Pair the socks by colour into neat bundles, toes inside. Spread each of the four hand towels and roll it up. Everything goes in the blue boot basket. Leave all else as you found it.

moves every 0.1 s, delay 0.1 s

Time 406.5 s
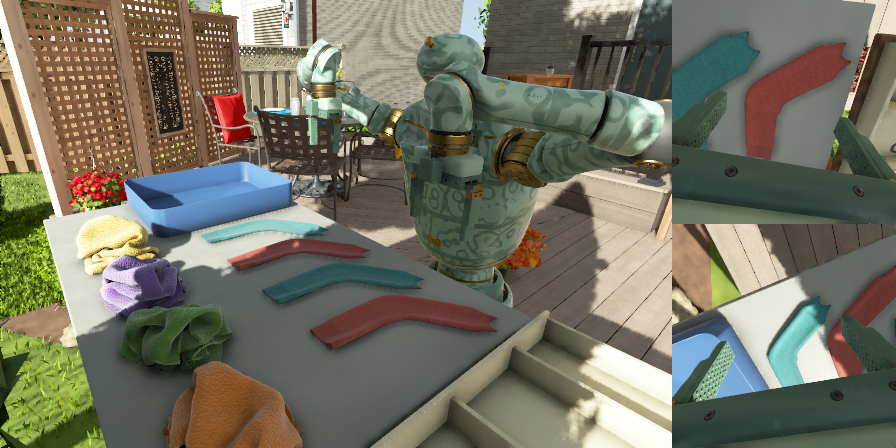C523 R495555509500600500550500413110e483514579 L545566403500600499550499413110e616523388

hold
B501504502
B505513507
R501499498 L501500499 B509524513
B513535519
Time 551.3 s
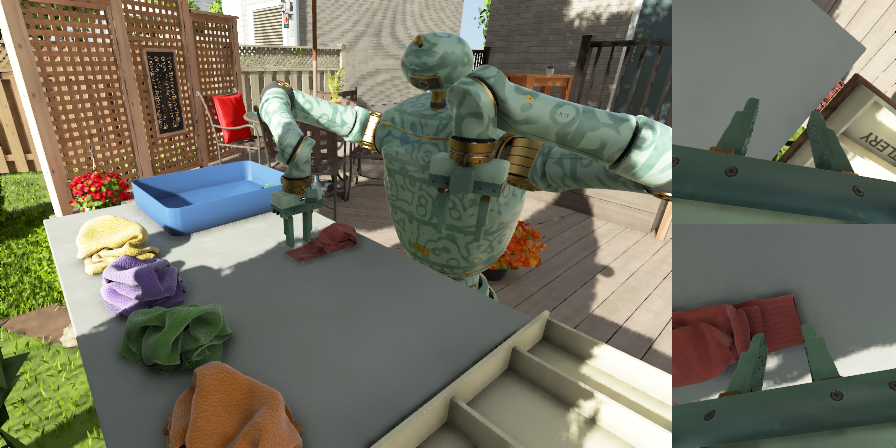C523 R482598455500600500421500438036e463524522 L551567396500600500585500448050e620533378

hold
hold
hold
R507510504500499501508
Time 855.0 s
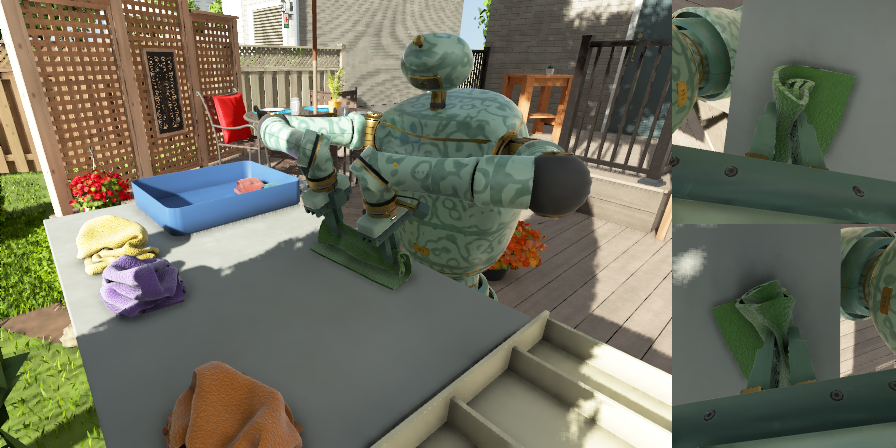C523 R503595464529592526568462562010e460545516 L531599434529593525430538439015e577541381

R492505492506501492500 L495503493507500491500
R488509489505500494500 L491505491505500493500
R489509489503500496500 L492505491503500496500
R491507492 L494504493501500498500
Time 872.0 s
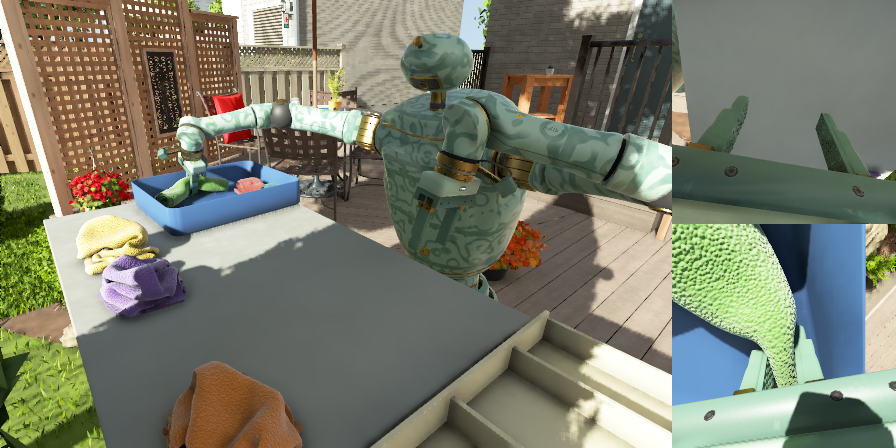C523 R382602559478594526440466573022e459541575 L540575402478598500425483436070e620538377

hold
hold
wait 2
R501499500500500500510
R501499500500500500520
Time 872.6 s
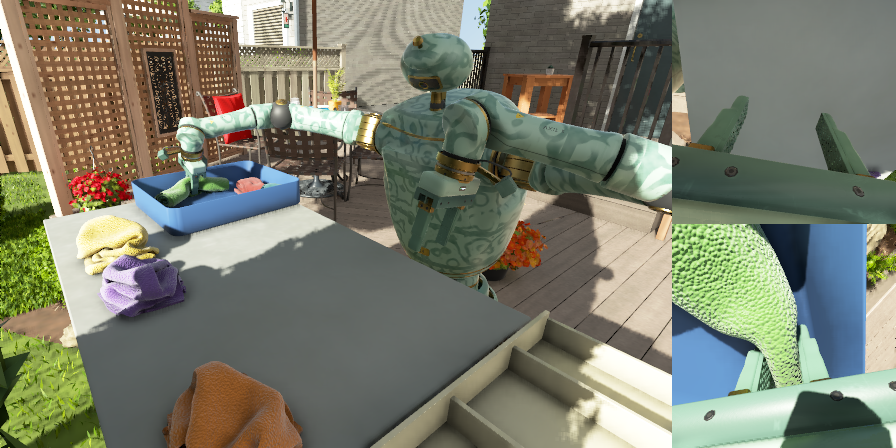C523 R381602559478594526440466572025e459541575 L540575402478598500425483436070e620538377

R501498499
R501498499500500500510
R502498499
R502497499500500500503
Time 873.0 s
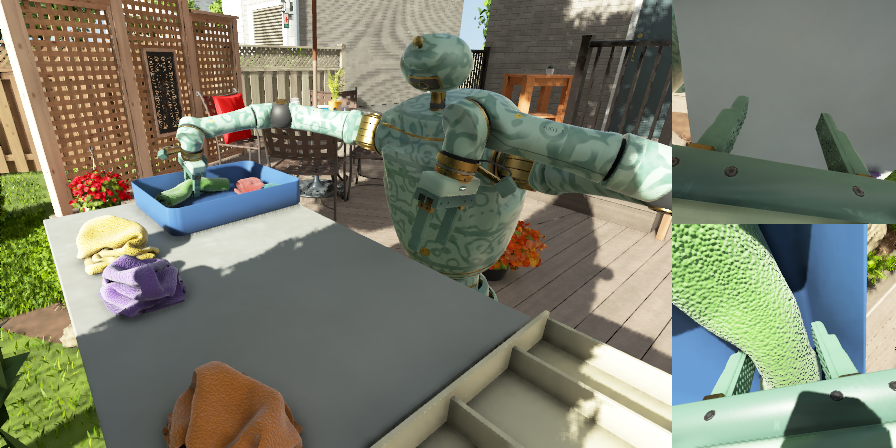C523 R382602559478594526440466572055e459541575 L540575402478598500425483436070e620538377

R503490497
R505483495
R506479494
R507478493
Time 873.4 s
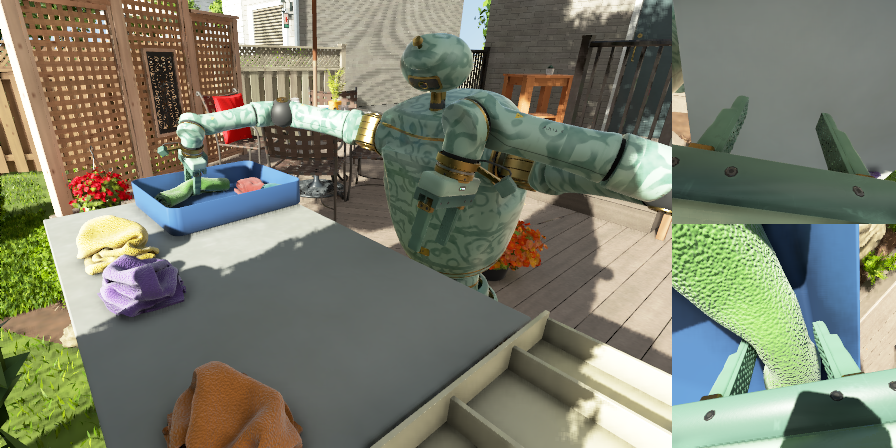C523 R383596557478594526440466572058e460538576 L540575402478598500425483436070e620538377

R510475490498500499500
R512471487497500497503
R513469486496500497500
R513471486497501497500
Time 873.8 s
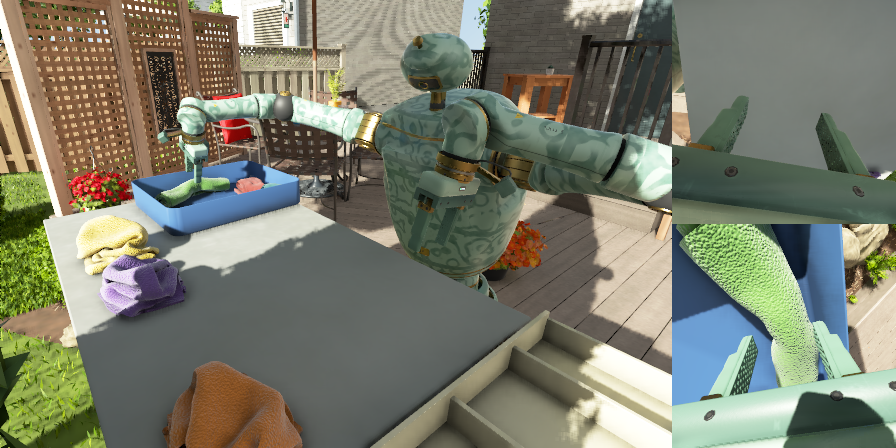C523 R388585552480595524439469573061e461533577 L540575402478598500425483436070e620538377

R508482492498501498500
R503495497499500499500
R500500500
hold
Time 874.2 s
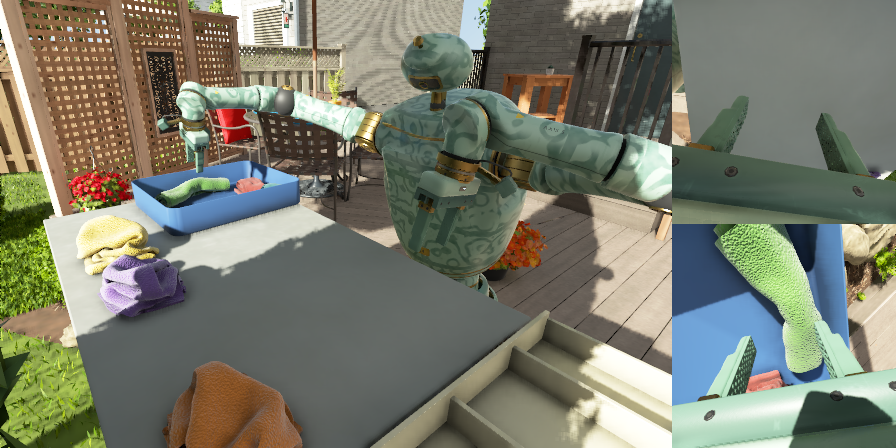C523 R390579549482596521439473574061e461531576 L540575402478598500425483436070e620538377

hold
hold
R498504484499499504479
R495509468497498507460
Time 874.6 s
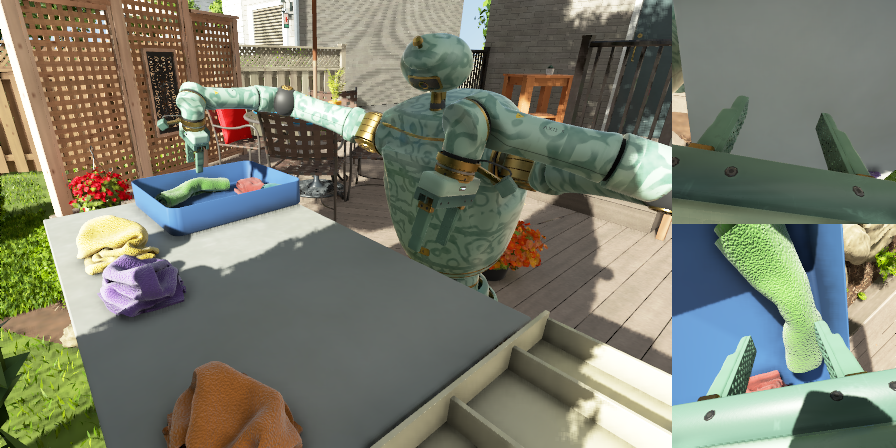C523 R390579546480596520439472574047e461531575 L540575402478598500425483436070e620538377

R494511463497497508473
R494512465497497508491
R494518474496497508500
R493524483496497509495
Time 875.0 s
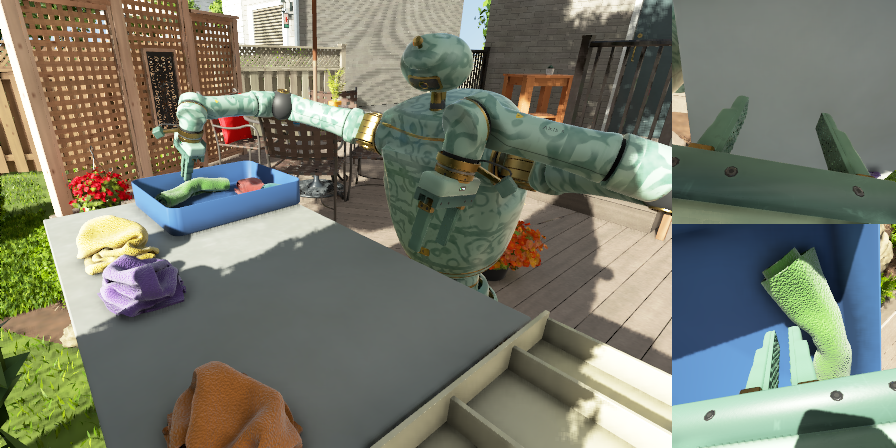C523 R387586532468594515439468573012e459535572 L540575402478598500425483436070e620538377

R492528487496497509500
R493528489496497508500
R494528494497498505500
R494527501
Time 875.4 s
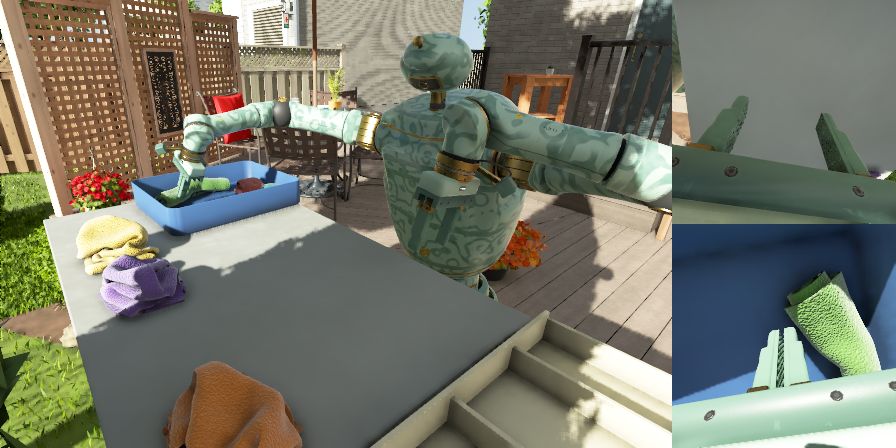C523 R384598527458590509440465572003e458541573 L540575402478598500425483436070e620538377

R492516508500499501500
R490504514501499502500
R489499516501500503500
R488500516501500503500
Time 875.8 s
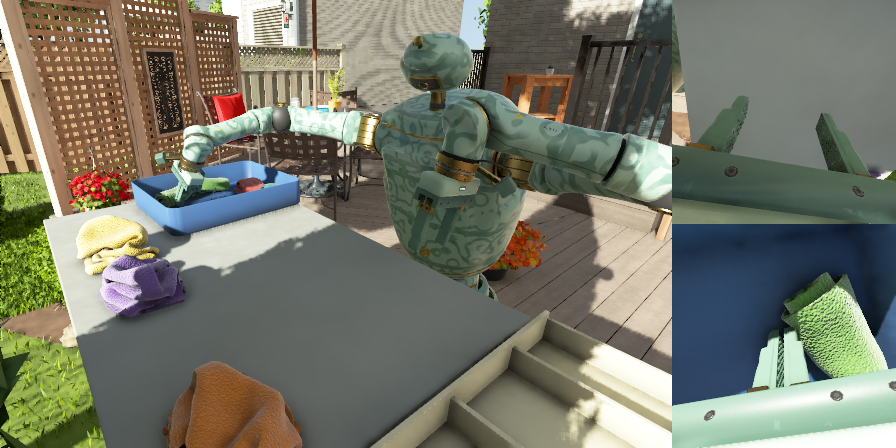C523 R379602532456589510441463572003e458544574 L540575402478598500425483436070e620538377

R489500515501499502500
R490499514501499502500
R490499513501500503500
R492498512501500502500
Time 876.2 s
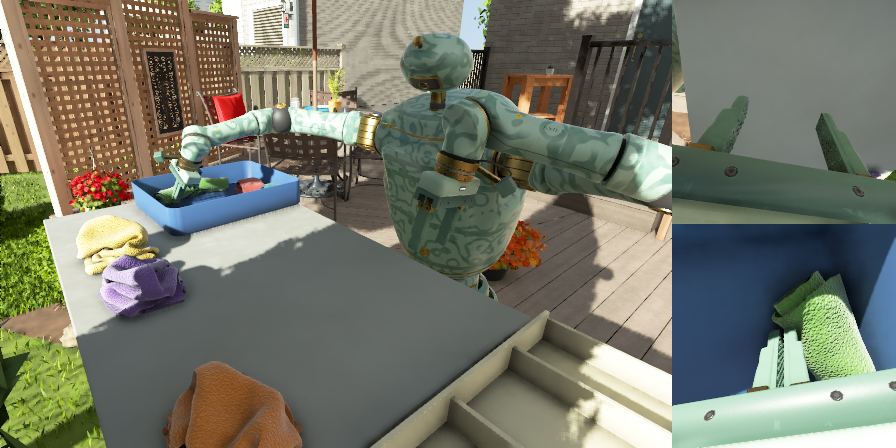C523 R374603538453587511442460571003e458545575 L540575402478598500425483436070e620538377

R502492503500500499500
R512483495499501497500
R516475492499501496500
R516470493499501495500e503482501
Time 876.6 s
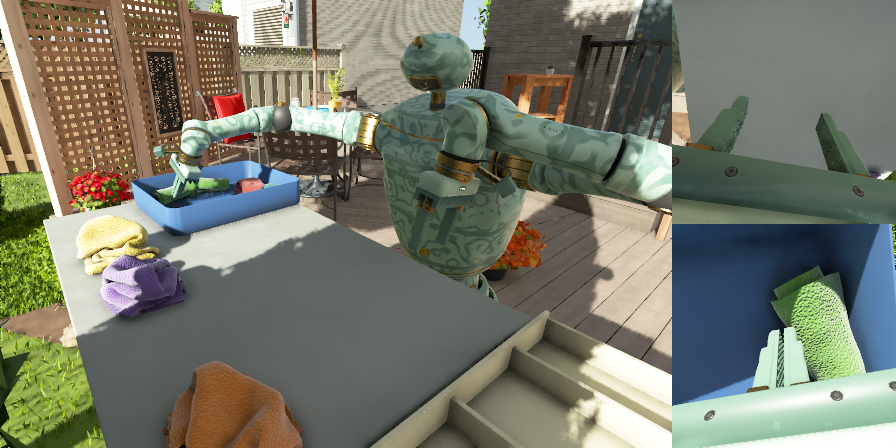C523 R378596537456589510441462571003e459542576 L540575402478598500425483436070e620538377

R516468494499502495500e503481500
R516467494500502495500
R516467494500501495500
R515469494500501495500
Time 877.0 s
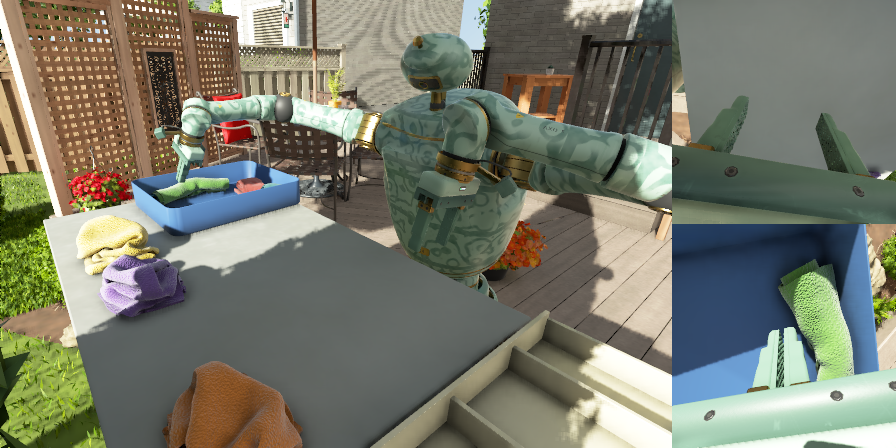C523 R384582535462592510440467572003e460535576 L540575402478598500425483436070e620538377

R510480496
hold
hold
hold
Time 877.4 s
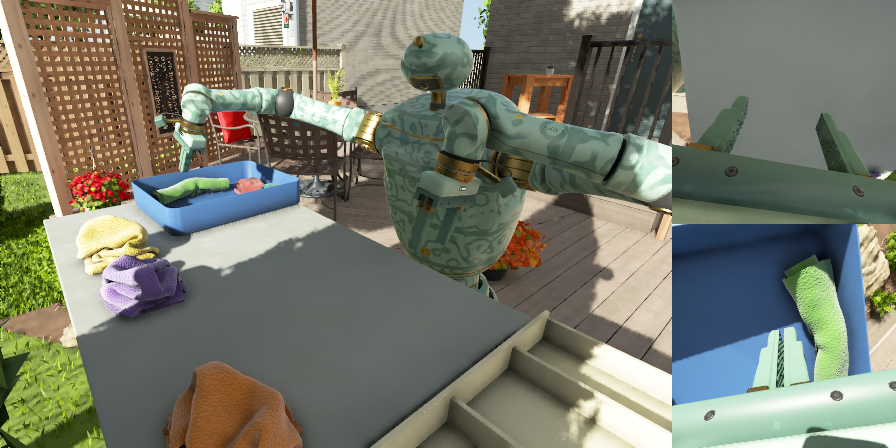C523 R387578534465593511439468573003e461532575 L540575402478598500425483436070e620538377

R508493480495500502510
R516486460490500504519
R520483453489500505500
R519484454489500505509
